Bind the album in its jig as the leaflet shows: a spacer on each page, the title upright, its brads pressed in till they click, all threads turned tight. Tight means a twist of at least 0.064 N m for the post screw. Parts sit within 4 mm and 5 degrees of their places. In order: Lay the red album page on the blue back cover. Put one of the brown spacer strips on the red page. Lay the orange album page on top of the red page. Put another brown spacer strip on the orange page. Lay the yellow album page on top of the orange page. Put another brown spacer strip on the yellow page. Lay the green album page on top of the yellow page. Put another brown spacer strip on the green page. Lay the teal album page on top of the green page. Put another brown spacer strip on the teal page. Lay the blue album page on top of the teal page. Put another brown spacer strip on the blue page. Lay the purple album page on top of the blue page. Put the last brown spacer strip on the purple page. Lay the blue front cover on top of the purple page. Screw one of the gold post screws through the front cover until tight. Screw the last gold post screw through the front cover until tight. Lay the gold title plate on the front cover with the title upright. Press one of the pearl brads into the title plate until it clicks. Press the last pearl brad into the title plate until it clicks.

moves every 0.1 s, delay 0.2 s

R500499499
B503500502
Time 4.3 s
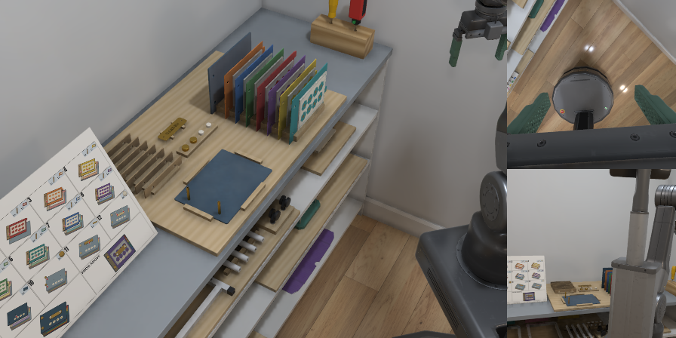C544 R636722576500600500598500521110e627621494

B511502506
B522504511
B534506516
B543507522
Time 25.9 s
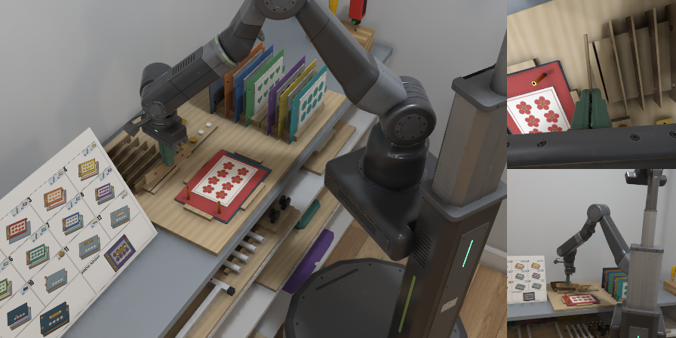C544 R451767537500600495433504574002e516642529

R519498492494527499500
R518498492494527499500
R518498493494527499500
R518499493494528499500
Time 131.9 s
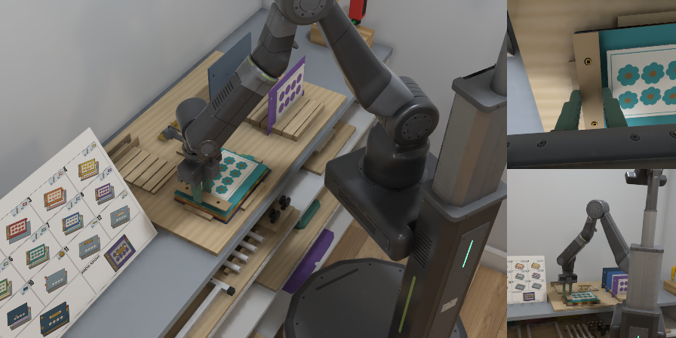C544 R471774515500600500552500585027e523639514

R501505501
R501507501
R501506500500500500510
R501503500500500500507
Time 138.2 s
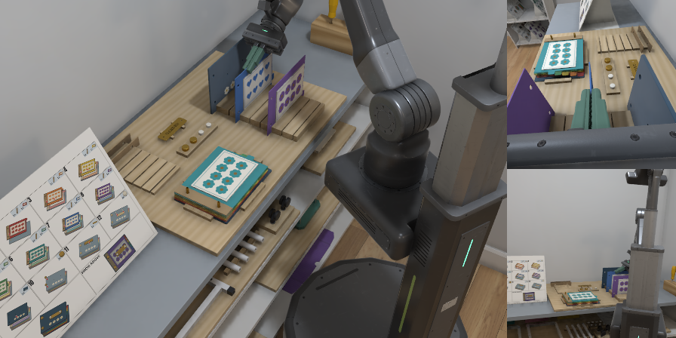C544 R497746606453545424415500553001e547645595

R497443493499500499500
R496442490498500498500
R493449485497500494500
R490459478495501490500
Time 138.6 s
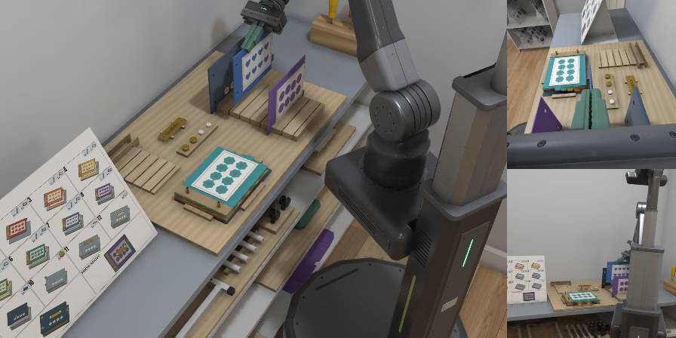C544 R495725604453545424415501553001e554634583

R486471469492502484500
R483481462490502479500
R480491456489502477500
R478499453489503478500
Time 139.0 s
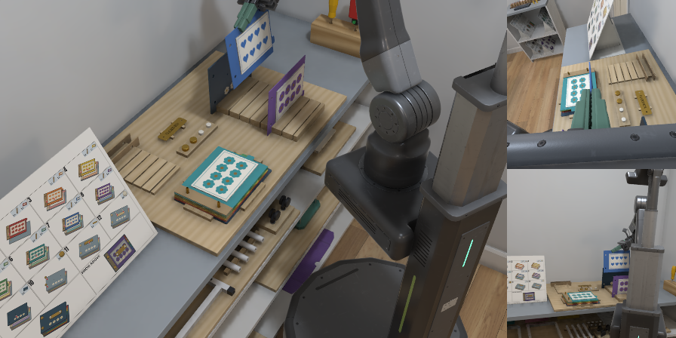C544 R490709593460547421419522554001e554629572

R477508451489503479500
R476515450490503479500
R476521451490503479500
R477526452490503480500
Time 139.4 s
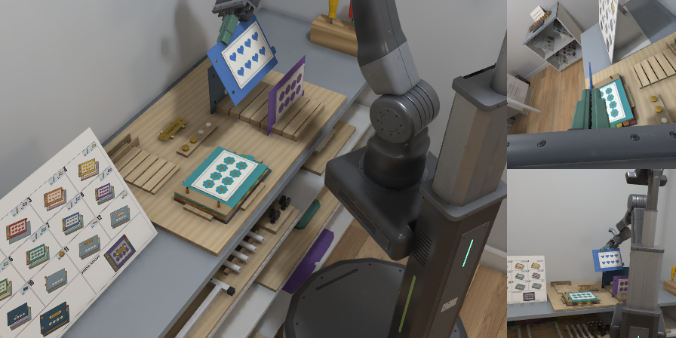C544 R480711572473544415434556550001e547629566

R479533456491502481500
R481538459491502481500
R482541463491503480500
R484543466490503480500
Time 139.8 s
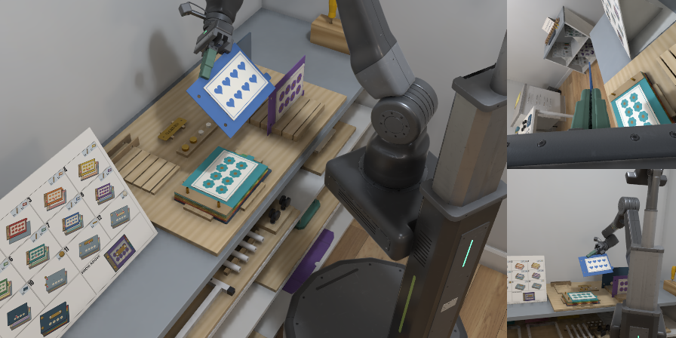C544 R470723552482539410456579543001e532636564

R488545470490503480500
R491547475490503480500
R494548481491503480500
R496548485492502481500
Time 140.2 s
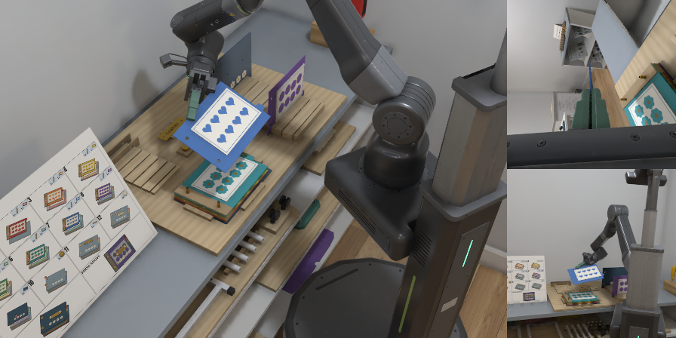C544 R463742538489530405485594531001e514650565

R498542490493502486500
R500535495496502491500
R502525499498501496500
R503517501
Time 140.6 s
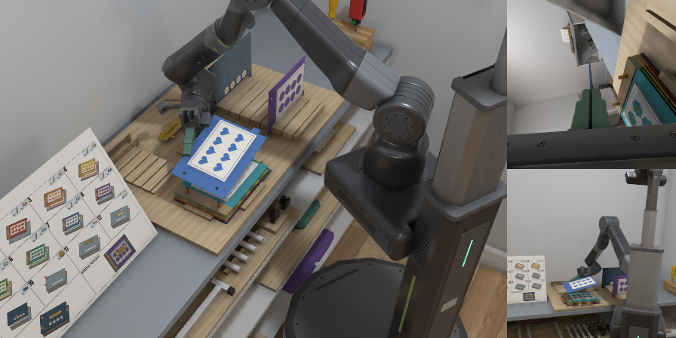C544 R461762532493520402510598520001e501667568

R503508501
hold
R501499500
hold
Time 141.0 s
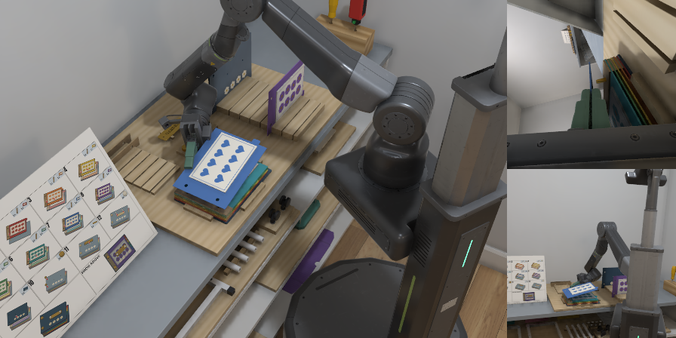C544 R462769532493520402512598519001e499671570

hold
hold
hold
R502499500
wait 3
R502500500
R502502500
R502504500
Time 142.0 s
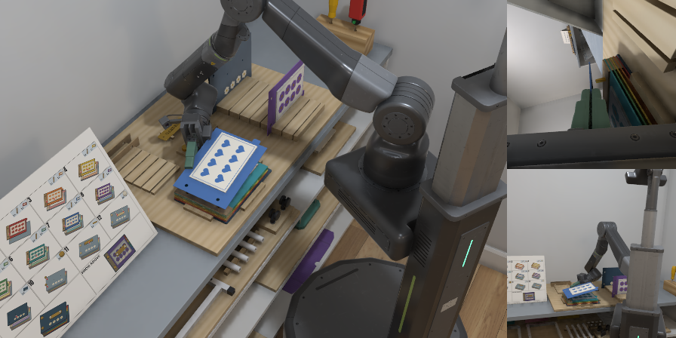C544 R462769533493520402512598519001e499671570

R501504500
R501504500
R501503499
hold
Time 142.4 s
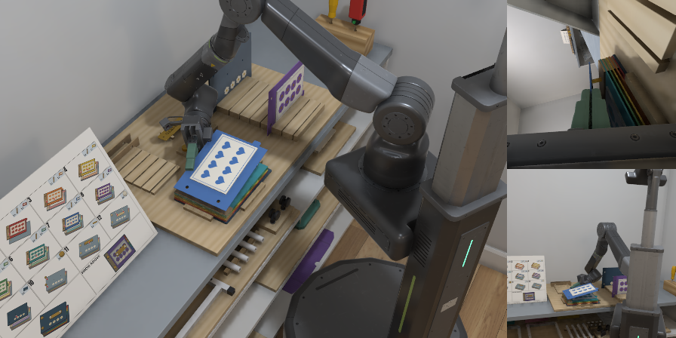C544 R462771533493520402512598519001e499673570

R501500500
hold
hold
R501500499502500499500
R501501499503500498500
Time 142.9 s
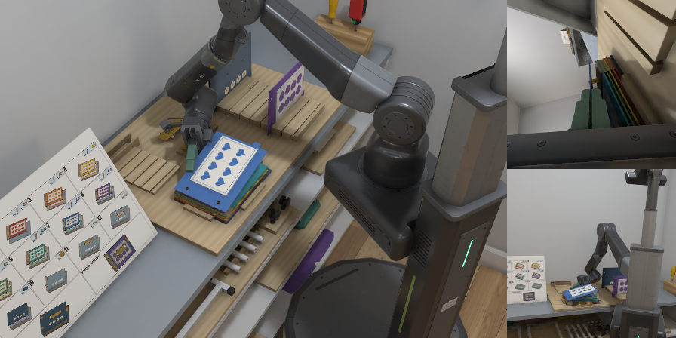C544 R462772533493520402512598519001e498673570

R501501499504500498500
R502502500503500498510
R502501500502500499508
hold
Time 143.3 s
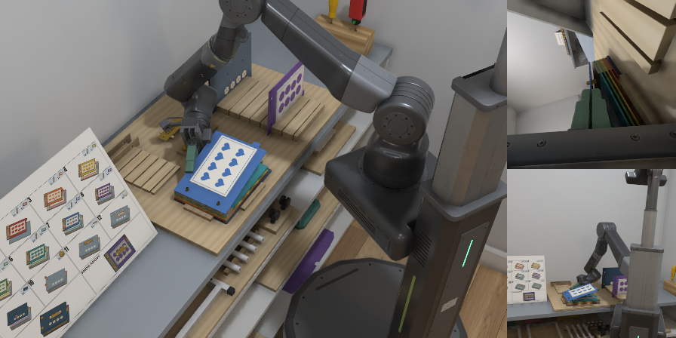C544 R462772533493524403514596523001e499672569

hold
hold
hold
R501499499500500500497
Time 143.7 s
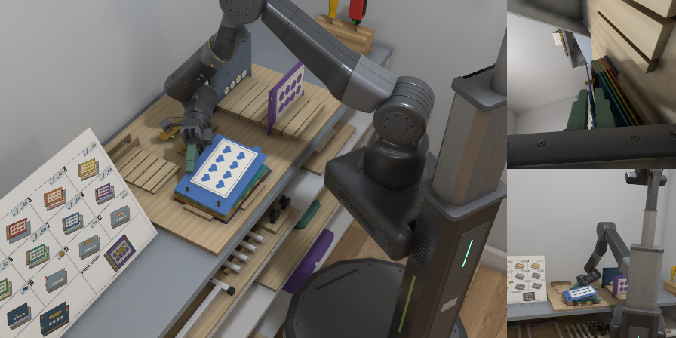C544 R462773533493525403515596524009e499671569

R500499500502500499500
R500499500505499499507
R499500501508499499500
R498501502509499499500
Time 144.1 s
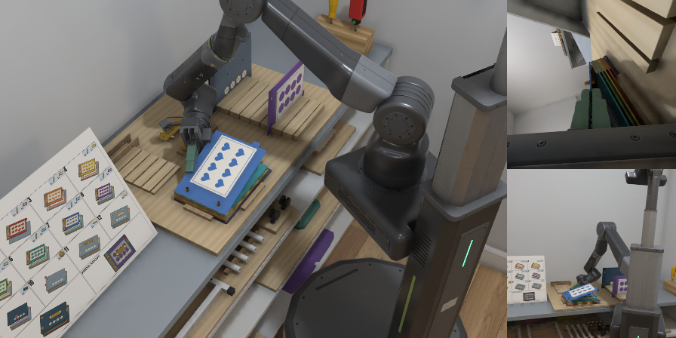C544 R462773533494528404516595527002e499670568

R496502503509499500500
R495503504509499499500
R494502504506499499500
R493500504504500500497
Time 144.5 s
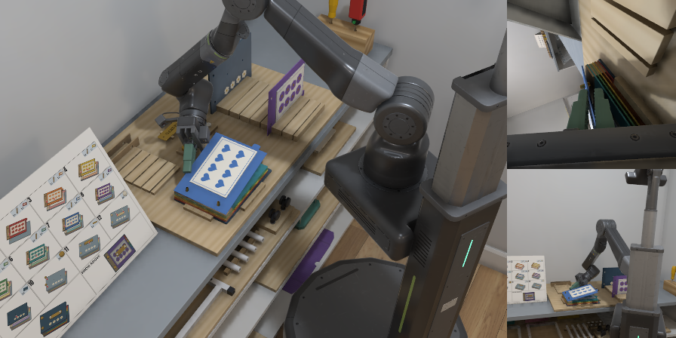C544 R460774534496540409516591539008e500667565

R493496504505500500500
R495490503506499500500
R496487501507499499507
R498487501507499499500
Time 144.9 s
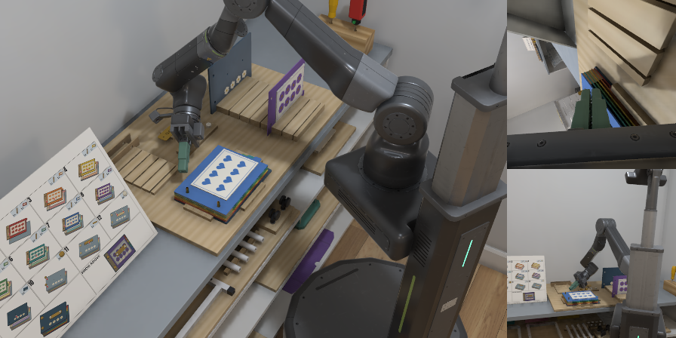C544 R457772536497547412516587546000e501664563

R500491500
hold
hold
hold
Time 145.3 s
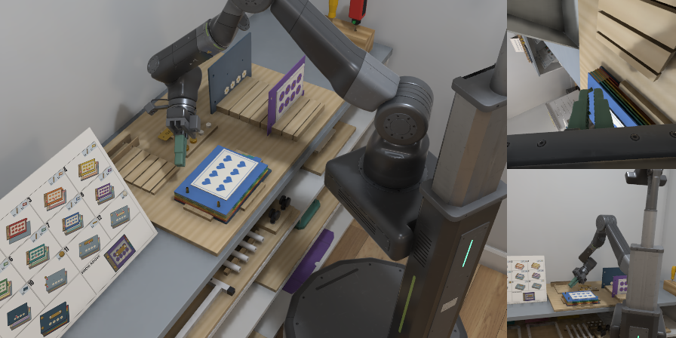C544 R456769536498552415517584551007e504660561

R501499500
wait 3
R498494500505495503511
R494488501509490506500
R489484502513485508500
R485486505516482510500
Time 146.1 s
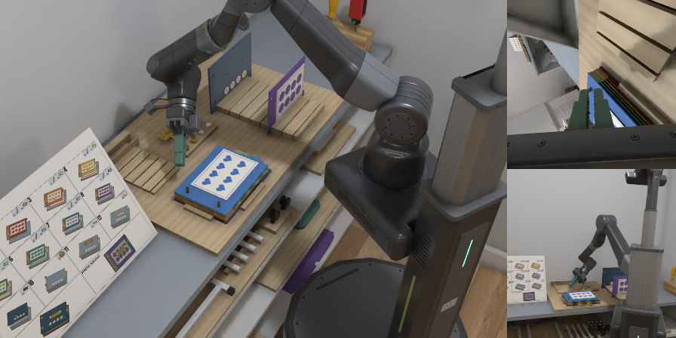C544 R455767536501556417512582556007e505658558

R479491508517480511500
R475497512517480511500
R471503516517480510500
R469505518517480511500
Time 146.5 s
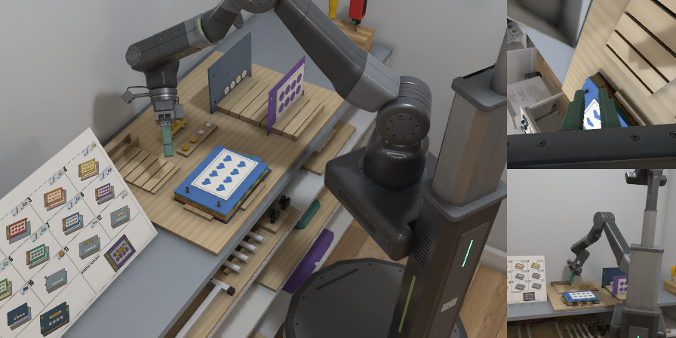C544 R447763539512574434483567572018e504656550

R468507518517480511500
R467506519517480511500
R466506519517480511500
R467506519517480511500
